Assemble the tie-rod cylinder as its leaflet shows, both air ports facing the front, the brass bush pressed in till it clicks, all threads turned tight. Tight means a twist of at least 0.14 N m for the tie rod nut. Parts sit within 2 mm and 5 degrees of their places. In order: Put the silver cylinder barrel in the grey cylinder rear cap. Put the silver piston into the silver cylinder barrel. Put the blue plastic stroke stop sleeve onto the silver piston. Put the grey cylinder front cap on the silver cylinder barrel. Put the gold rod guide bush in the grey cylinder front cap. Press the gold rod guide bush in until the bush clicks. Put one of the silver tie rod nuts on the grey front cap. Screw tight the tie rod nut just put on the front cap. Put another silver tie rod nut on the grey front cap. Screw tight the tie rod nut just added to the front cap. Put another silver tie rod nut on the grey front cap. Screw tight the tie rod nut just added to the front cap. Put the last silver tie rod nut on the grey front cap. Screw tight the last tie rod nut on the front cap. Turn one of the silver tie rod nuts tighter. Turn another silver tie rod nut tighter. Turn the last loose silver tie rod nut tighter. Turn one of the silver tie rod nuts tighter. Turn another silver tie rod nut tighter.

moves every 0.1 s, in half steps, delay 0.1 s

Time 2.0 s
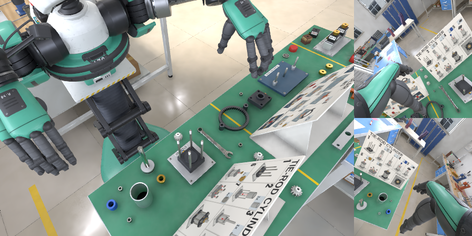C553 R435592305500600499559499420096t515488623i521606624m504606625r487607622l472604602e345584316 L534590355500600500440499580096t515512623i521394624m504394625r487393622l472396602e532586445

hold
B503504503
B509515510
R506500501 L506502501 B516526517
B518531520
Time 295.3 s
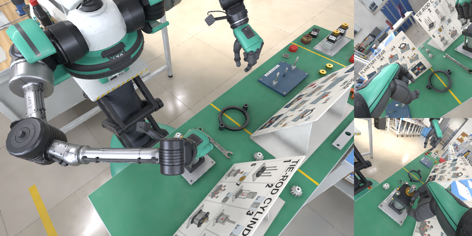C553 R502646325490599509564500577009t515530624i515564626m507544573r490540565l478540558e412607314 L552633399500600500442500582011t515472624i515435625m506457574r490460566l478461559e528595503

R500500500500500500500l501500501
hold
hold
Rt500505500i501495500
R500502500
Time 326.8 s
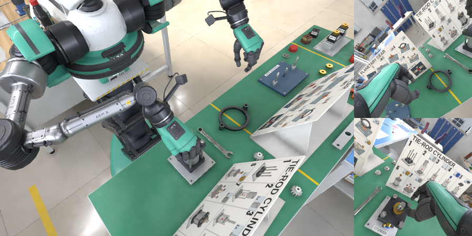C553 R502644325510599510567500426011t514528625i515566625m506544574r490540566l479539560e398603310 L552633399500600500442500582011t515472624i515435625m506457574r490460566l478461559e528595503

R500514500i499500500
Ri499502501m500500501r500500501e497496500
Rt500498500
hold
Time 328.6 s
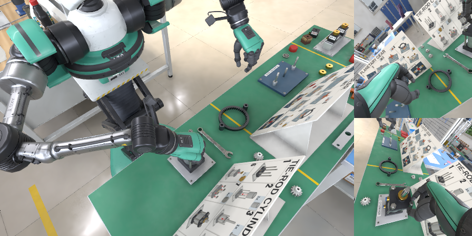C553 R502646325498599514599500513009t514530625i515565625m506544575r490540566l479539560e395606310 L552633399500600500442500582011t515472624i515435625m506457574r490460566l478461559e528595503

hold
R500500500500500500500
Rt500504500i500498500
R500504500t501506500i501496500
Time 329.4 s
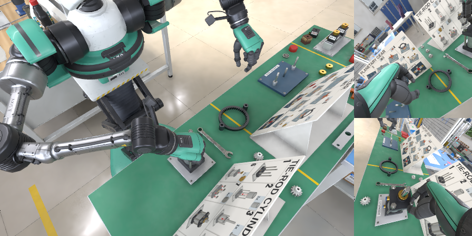C553 R502646325499599514599499514002t515535625i515561626m506544575r490540566l479539560e395606310 L552633399500600500442500582011t515472624i515435625m506457574r490460566l478461559e528595503

Rt501511496i501491497m500500499r500500499
Rt504531486i506472487m500500497r500500497l500500498
R500502500501502502500t507546472i510458472l500500497
Rt509550466i511456467m500500497r500500497
R500502500500502500500i511455466m500500497r500500497l501500497
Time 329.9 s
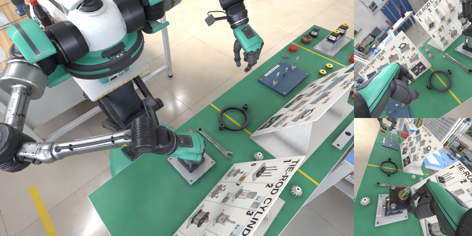C553 R502647325498599515599500513000t515537624i516558625m506544572r490540564l479539557e395606310 L552633399500600500442500582011t515472624i515435625m506457574r490460566l478461559e528595503

R500502500498506501500m500500497r500500497
R502504499498514501500t509548467m500500497r500500497l501501498
R503504500500526500500t509547468m500500497r500500497l500501498
R502504499500536500500
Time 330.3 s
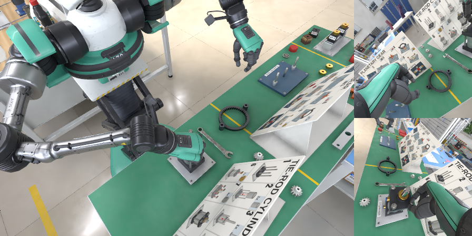C553 R502647325500599514600500503000t514538623i516559625m506544568r490540560l479540554e393606310 L552632399500600500442501582011t515472624i515435625m506457574r490460566l478461559e528595503

R502504499498540501500m500500497r500501497l500500498
R503504498498542501500
R502504496498544501500m500500497l500501498
R502504496498544501500
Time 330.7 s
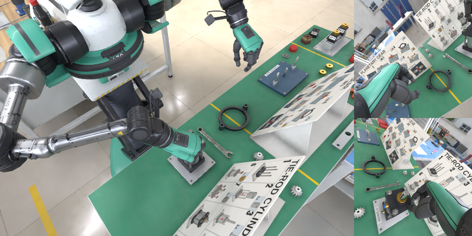C553 R502647325504599514597500477000t511539623i517559624m507544566r491541558l479540553e392604310 L551632399500600500442501582011t515472624i515435625m506457574r490460566l478461559e528595503

R502504496498544501500t514546468m500501498r499501499
R501504494500542500500e513492501
R501504494500542500500
R500504493498542501500t518545469m500500499r500502499l500501499
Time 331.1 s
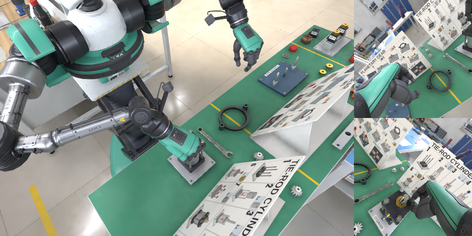C553 R502647326508599513586500448000t507540622i517558624m507545563r490541557l479541551e394603310 L552633399500600500442501582011t515472624i515435625m506457574r490460566l478461559e528595503

R500504493498538501500
R500502493498530501500t521544469i510456468
R499502491498518501500
Rt524544469
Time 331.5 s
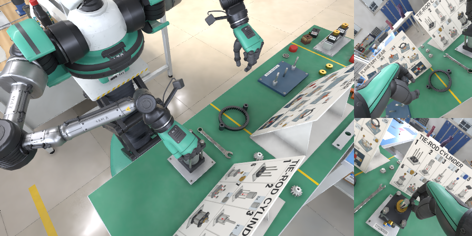C553 R502647326510599510571500430000t504542621i518557624m507545563r490543556l478542551e398603310 L552633399500600500442501582011t515472624i515435625m506457574r490460566l478461559e528595503

hold
hold
hold
R499500491t515525489i503475488
R499498491t499500500i500499500
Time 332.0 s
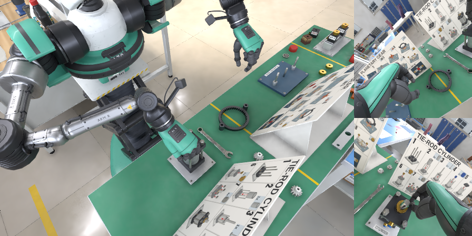C553 R502647326510599510570500429000t504541621i518557624m507545563r490543556l478542551e398603310 L552633399500600500442501582011t515472624i515435625m506457574r490460566l478461559e528595503

R497496492500500500500t500499500i500501500
R494496495t500499500i499502500
R495496496t501499499i500502499
Rt501498499i500501499
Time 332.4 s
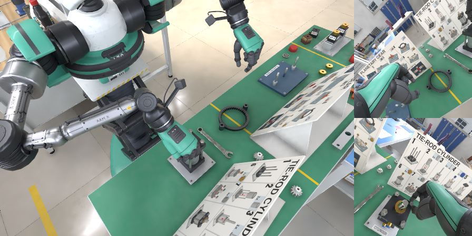C553 R502646325510599510570500429000t504539621i517561625m507545563r490543556l478542551e397603310 L552633399500600500442500582011t515472624i515435625m506457574r490460566l478461559e528595503

Rt500497500i500502500
Rt500498500i500502500
hold
Rt501498501m500500501r500499501l500500501
Rt506494502i499501501m500499505r500498504l500498504
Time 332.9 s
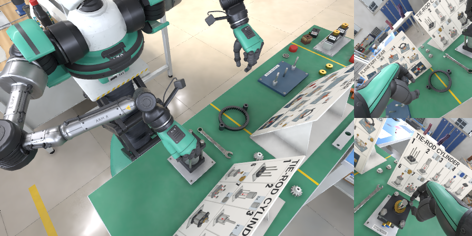C553 R502646325510599510570500429003t505536622i518563624m507545563r490542556l478542551e397603310 L552633399500600500442500582011t515472624i515435625m506457574r490460566l478461559e528595503

Rt508494503i498500501m500498507l501497504
R500500500500494500500t508495502m500498508r500499507l500499504
R501498502500464500500m500500503r500499505l500500502
R500498500503434500500t503499500i499500500m500500502r500499504l500500502
